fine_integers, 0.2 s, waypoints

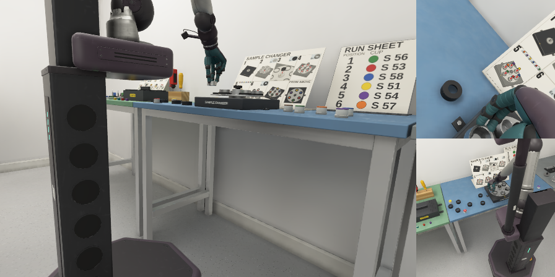R 443 107 931, 0 0 -100, 90 44 0, 32, tips 14 21 124, 24 68 125, 6 69 126, -10 43 56, -22 42 51. Base. Camera -217 -698 861, 62 77 -17, 78 -62 3
44301,10664,93071,16599,26658,37,3180,1444,2147,12412,2395,6775,12537,582,6881,12566,-1043,4310,5569,-2188,4153,5093,0,0,0

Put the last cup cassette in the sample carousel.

44788,7020,92403,16968,26427,30,1742,1644,4599,11762,2237,5636,12231,553,5630,12117,-1075,4355,5540,-2148,4147,5091,13,-38,-2
